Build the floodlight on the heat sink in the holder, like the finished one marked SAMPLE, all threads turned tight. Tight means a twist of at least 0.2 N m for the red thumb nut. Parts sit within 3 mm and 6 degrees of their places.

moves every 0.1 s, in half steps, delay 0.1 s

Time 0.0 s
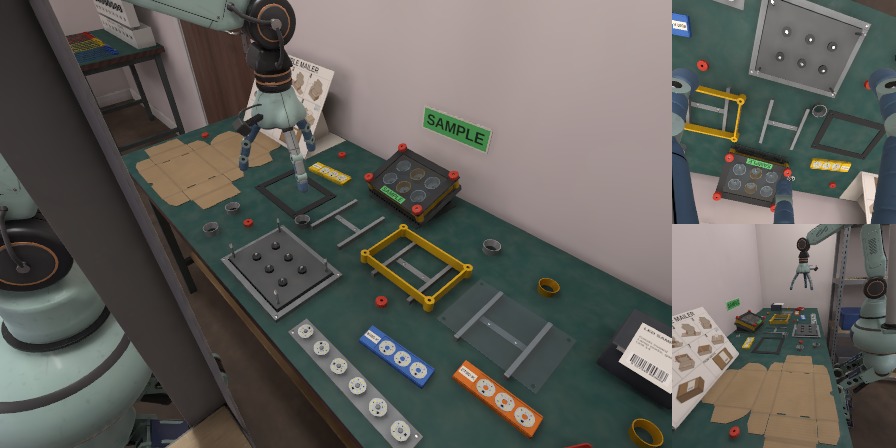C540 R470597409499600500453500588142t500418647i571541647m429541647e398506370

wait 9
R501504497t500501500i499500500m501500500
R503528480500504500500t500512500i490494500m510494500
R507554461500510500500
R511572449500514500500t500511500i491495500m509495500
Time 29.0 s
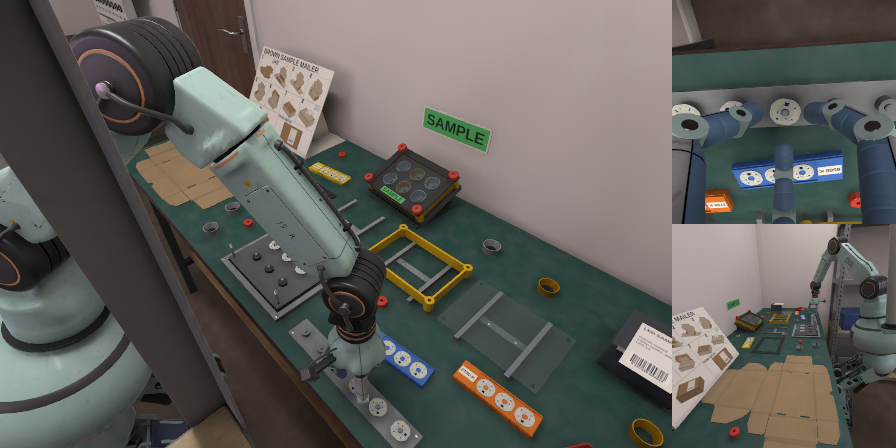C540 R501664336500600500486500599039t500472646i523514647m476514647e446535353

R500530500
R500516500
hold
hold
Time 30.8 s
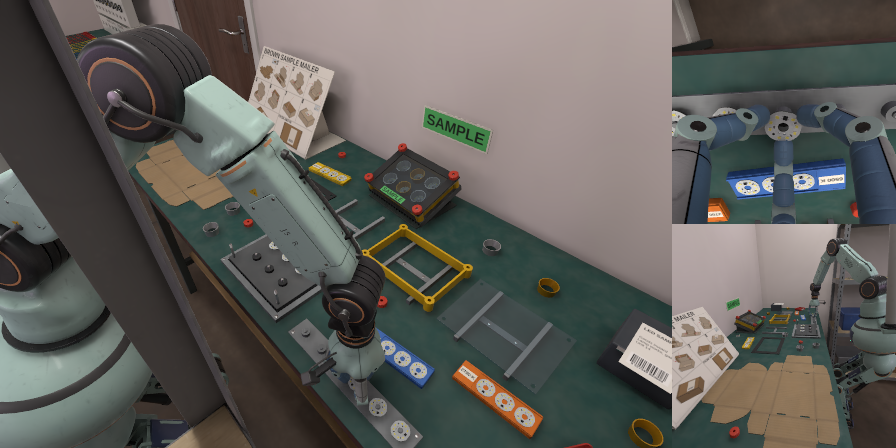C540 R501665337500600500486500599027t500478646i519510647m481510647e447535353

R447470575501486502500
R441476582501484502500
R437478583501484502500
R439478583500484500500
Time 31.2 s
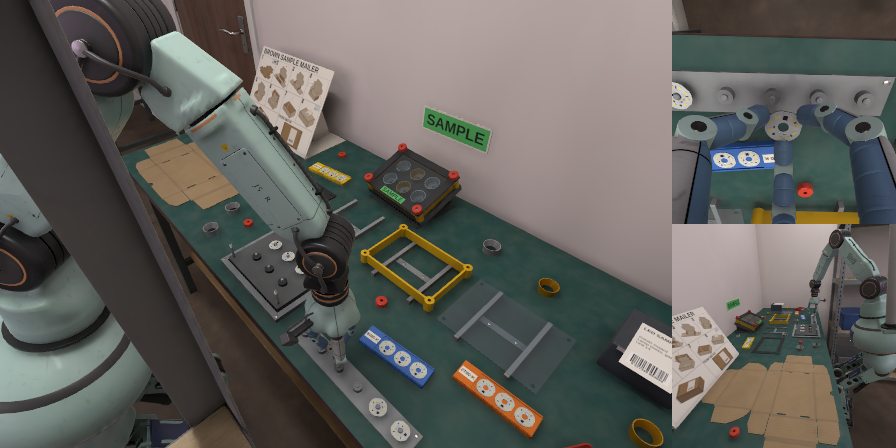C540 R490658352500600500476500597027t500478646i519510647m481510647e438526361

R440480584500482500500
R438480585501482502500
R440478584503484501500
R440478584503484501500
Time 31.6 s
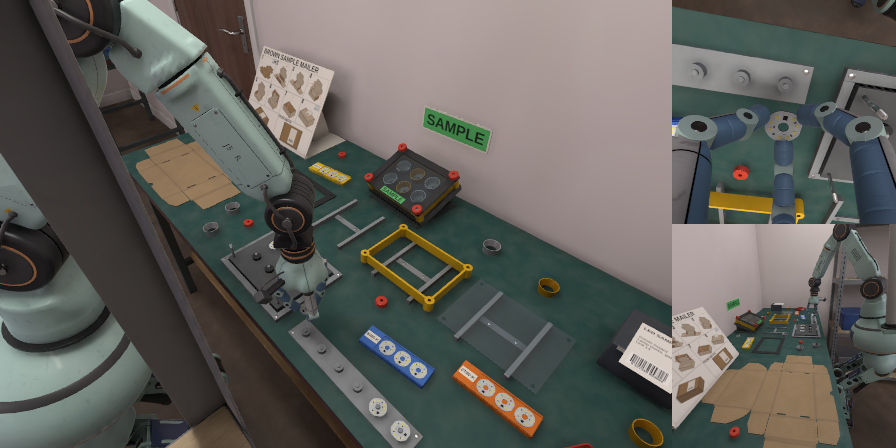C540 R476653370501600499464501593027t500478646i519510647m481510647e427518369

R438480585501484502500
R438480585501484502500
R438478585501484502500
R438478585503482501500
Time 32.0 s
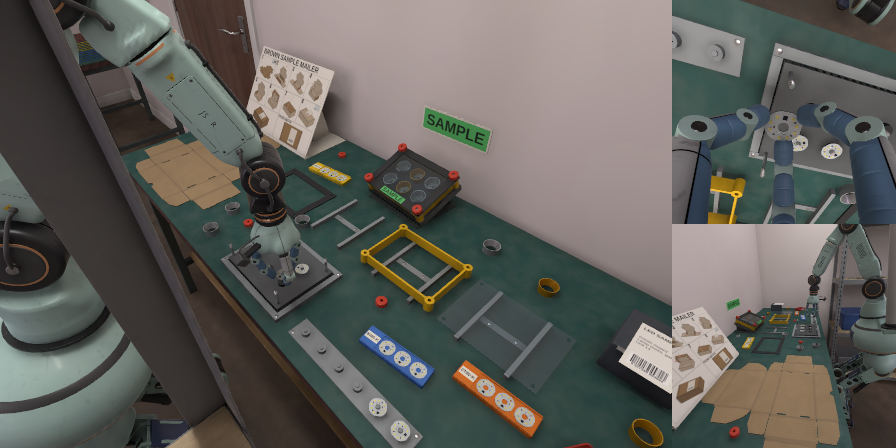C540 R462648389501600499453501588027t500478646i519510647m481510647e416513375

R439480587503482503500
R440484584501484504500
R444504579501484502500
R451528569503486501500
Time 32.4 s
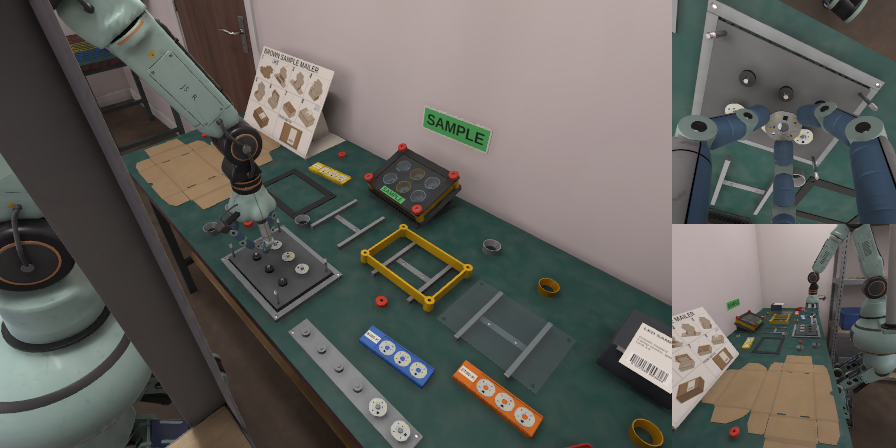C540 R449644407500600499442501581027t500478646i519510647m481510647e408511378

R467548544503492501500
R486554520
R496536506
R500512500
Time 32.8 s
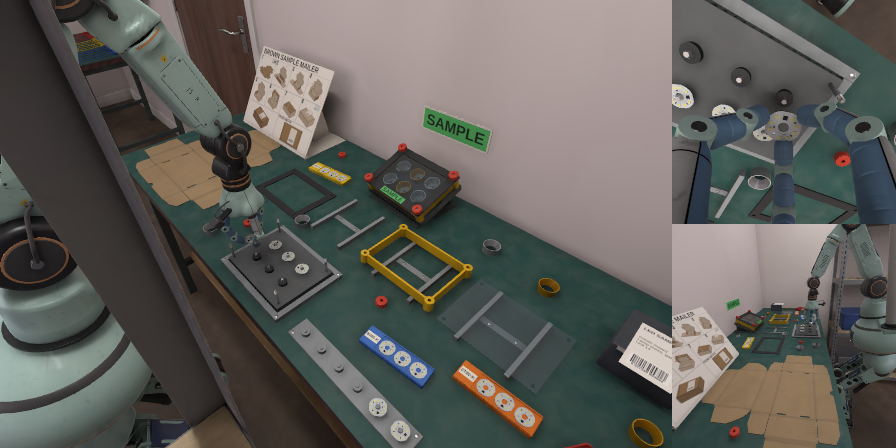C540 R442653417500600500436501577027t500478646i519510647m481510647e412514386

hold
hold
R503526503
R504548505
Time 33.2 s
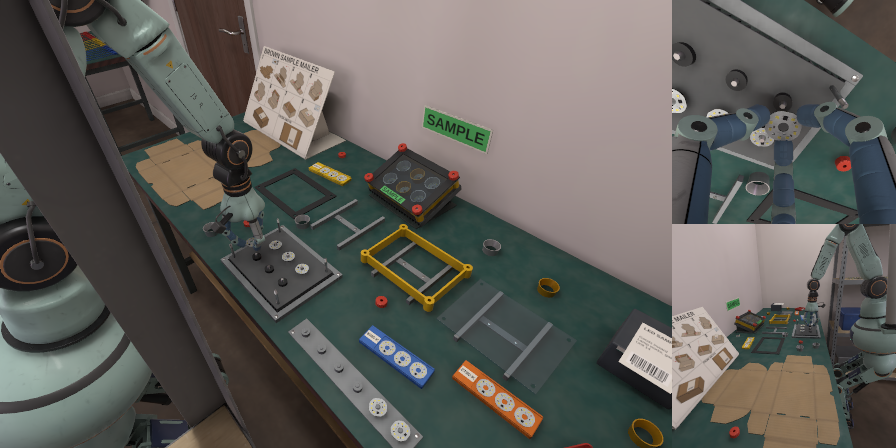C540 R442654417500600500436500577027t500478646i519510647m481510647e413515387

R503548503
R500534500
R499526498
R500520500
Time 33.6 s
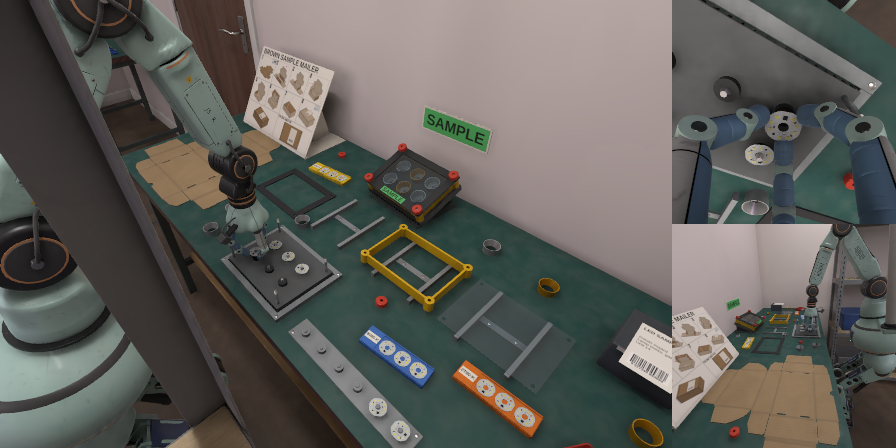C540 R442663417500600500436500577027t500478646i519510647m481510647e419521393

R500510500
Rt500503499i496498499m504498499
Rt500501500i499500500m501499500
Rt500499500i501501500m499501500
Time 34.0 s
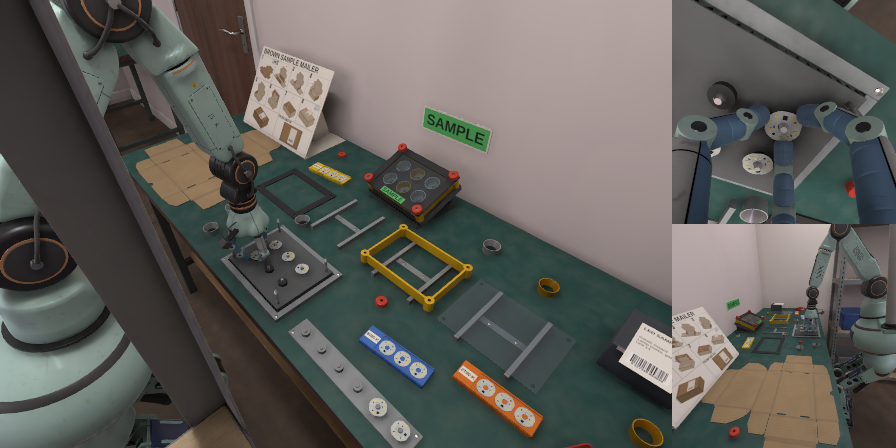C540 R442666417500600500436500577027t500478646i519510646m482510647e421522394

Rt500497500i503502500m497502500
Rt500495500i505503500m495503500
Rt500494500i506504500m494504500
Rt500494500m494504500
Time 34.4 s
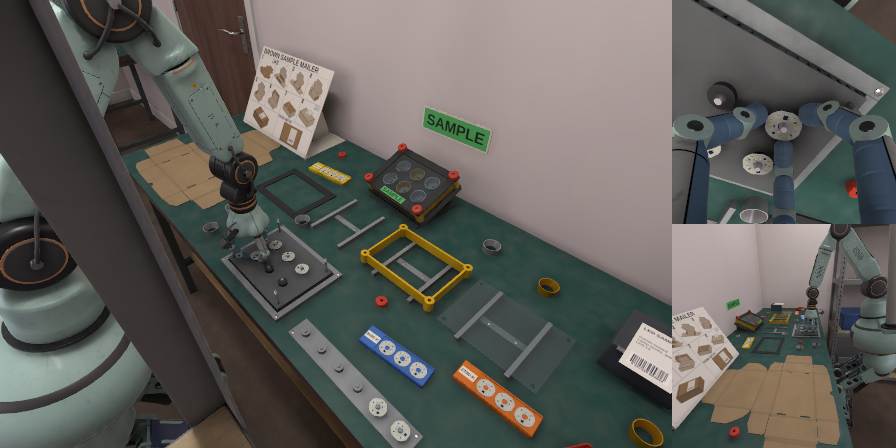C540 R442666417500600500436500577033t500475646i521511646m479512646e421522394

Rt500495500i505504501m495504500
Rt500496500
hold
Rt500504499i497499499m505497499
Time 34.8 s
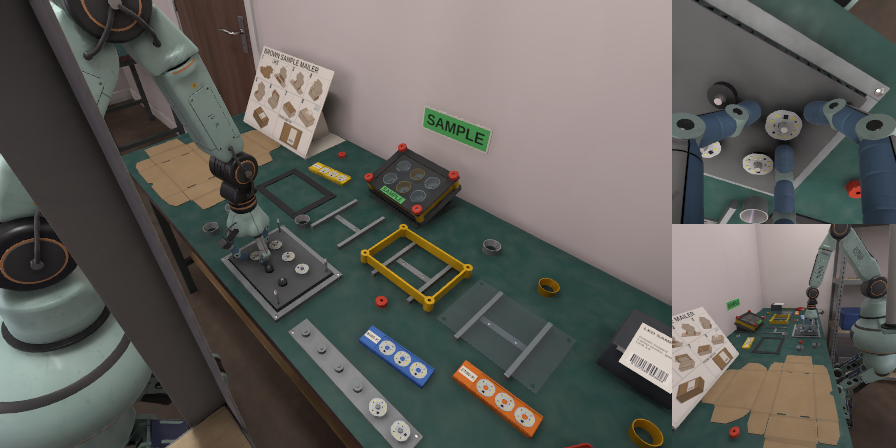C540 R442666417500600500436500577044t500469646i524514646m474516646e421522394

Rt500506499i495497499m507496498
hold
R500496500t500504499i495497498m505496498
R500474500t500506498i492496497m507495497
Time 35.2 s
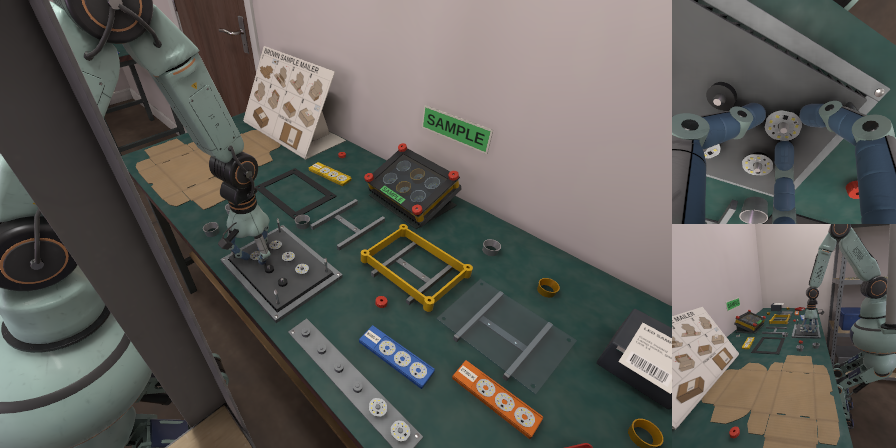C540 R442666417500600500436500577032t500474645i520512645m480512645e421522394

R502450499t500498501i504503502m495502502
R507424489t500496502
R516414475t500495502i507504503m493504503
R536432452498508501500
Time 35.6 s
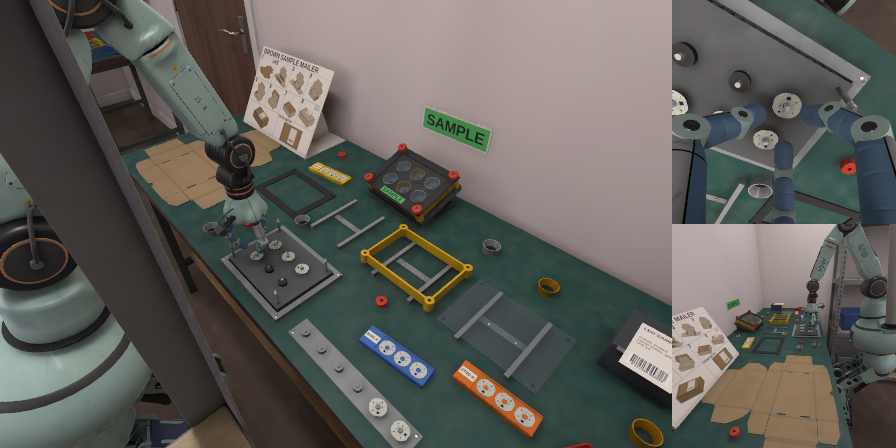C540 R443653416500600500436500577036t500473646i522513646m478513646e415516388

R553462431498514501500
R563490419500516500500
R566508413500516500500
R565514412498516501500
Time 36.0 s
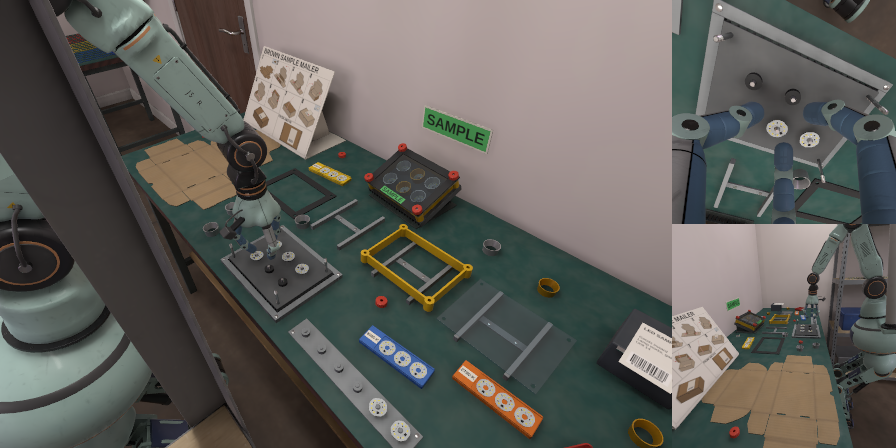C540 R456647398500600501445499584038t500472646i523514647m476513646e413512377

R565514412497516499500
R567514411497516499500
R566514409497516499500
R565514412497516499500
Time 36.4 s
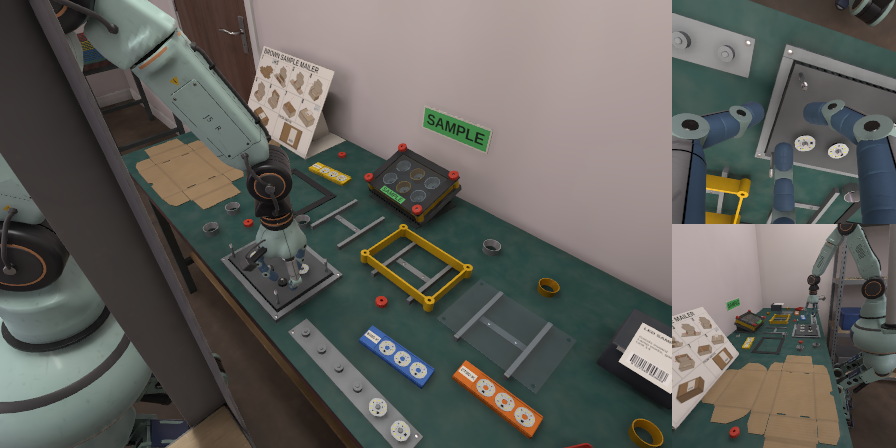C540 R469649382499600501454499589039t500472646i523514647m476513646e419515373

R567514411497516499500
R565516412497516499500
R564516410497514499500
R565514412499514498500
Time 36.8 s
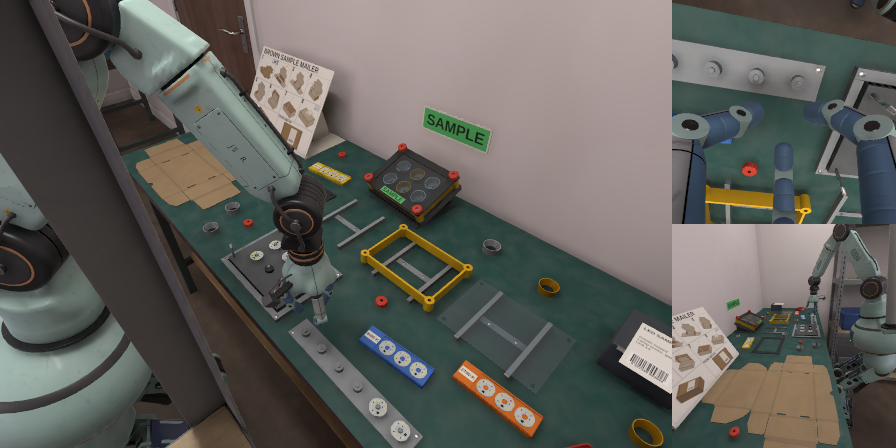C540 R483652363499600500465499594039t500472646i523514647m476513646e429520367

R565514412499516498500
R565514412497516499500
R563514412497516499500
R563514412499516498500
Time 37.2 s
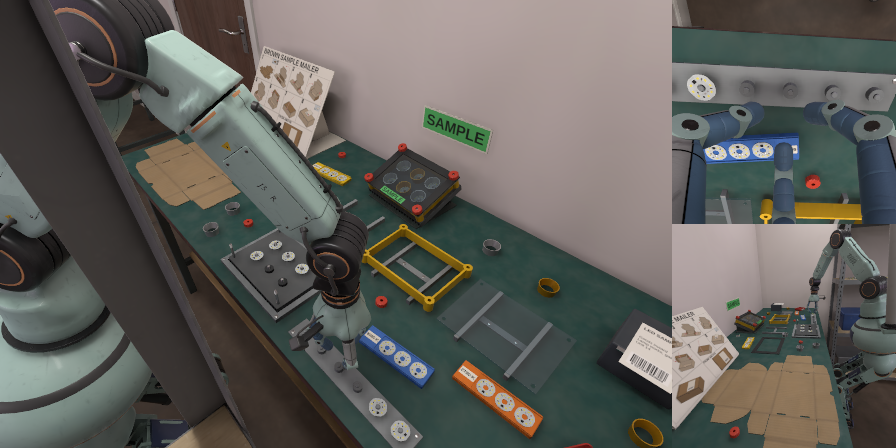C540 R497655344499600500476499597039t500472646i523514647m476513646e439527358

R562516415499514498500
R546522436497510499500
R531528458497508499500
R515518482
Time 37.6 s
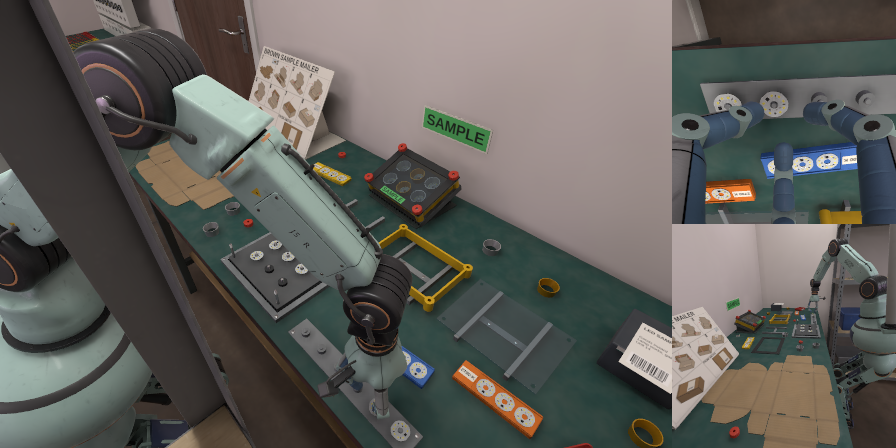C540 R509659328499600500486500599039t500472646i523514647m476513646e448537349

R504506494
hold
hold
R499524503
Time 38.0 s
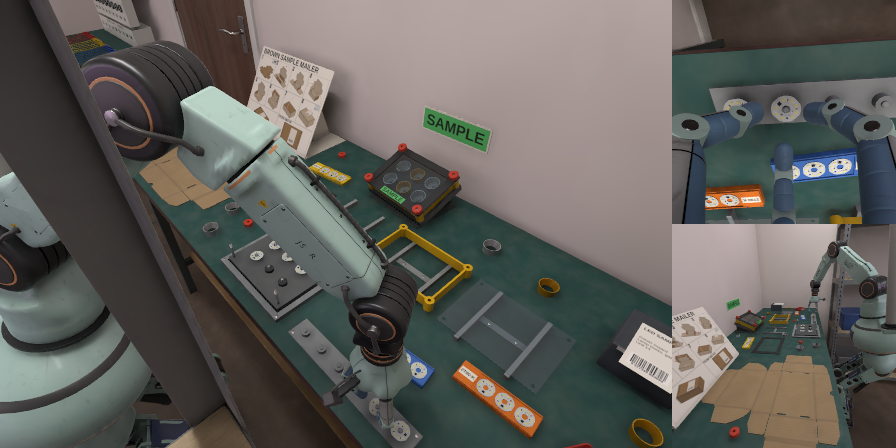C540 R510660326500600500487500599039t500472646i523514647m476513646e450539348

R500544504
R501542502
R500530500
R500516500
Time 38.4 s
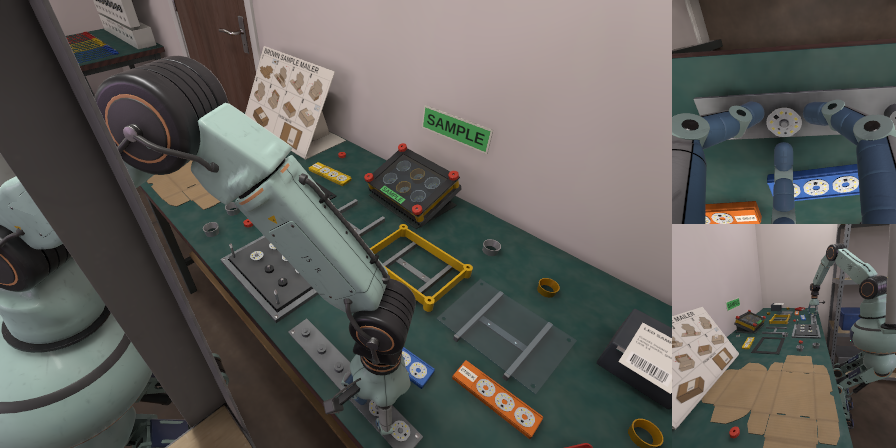C540 R510668326500600500487500599039t500472646i523514647m476513646e452543347

hold
hold
Rt500504500i496497500m504498500
hold
Rt500504500i496497500
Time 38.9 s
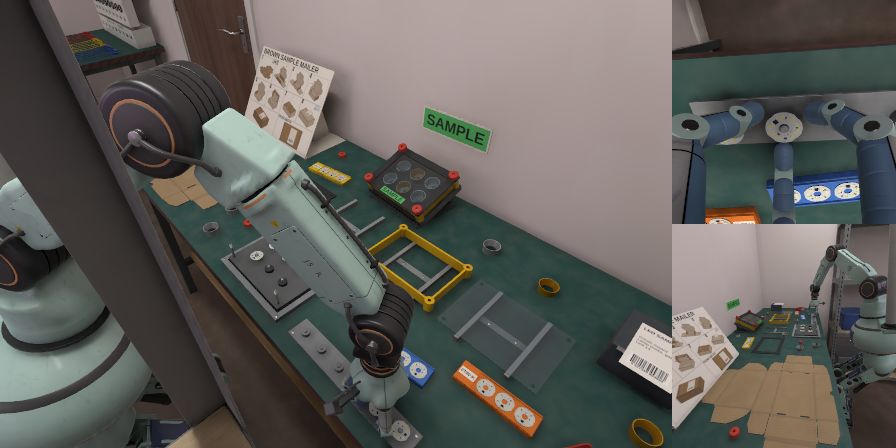C540 R510669327500600500487500599038t500473646i523513647m477513646e453544347

Rt500504500i496498500m504498500
Rt500504500i496498500m504498500
Rt500504500i495498500m501499500
Rt500502499i497498498m503499498
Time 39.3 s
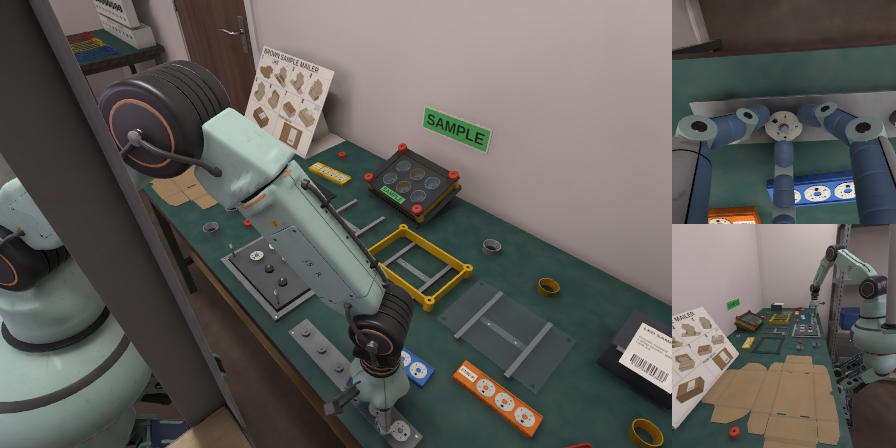C540 R510669327500600500487500599028t500478647i519511647m480511647e453544347

Rt500504498i494496497m506497497
Rt500503498
hold
Ri495497497m505497498
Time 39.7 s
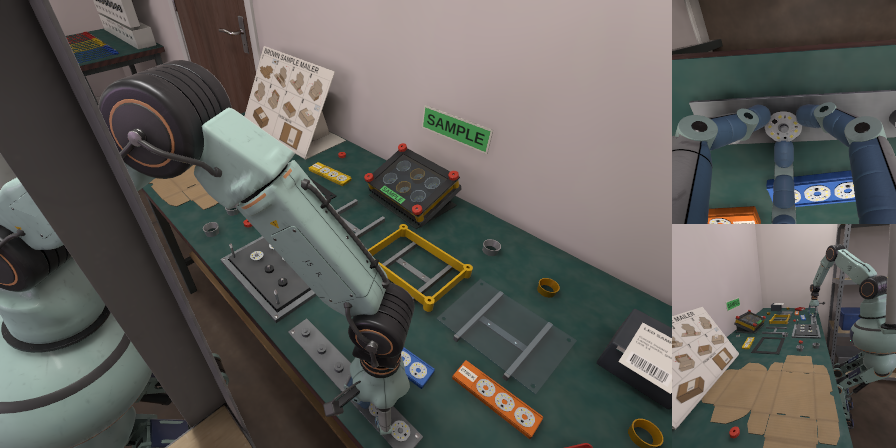C540 R510669327500600500487500599027t500478646i518510647m481511646e453544347

hold
Ri495498498
R500496500
R498474501
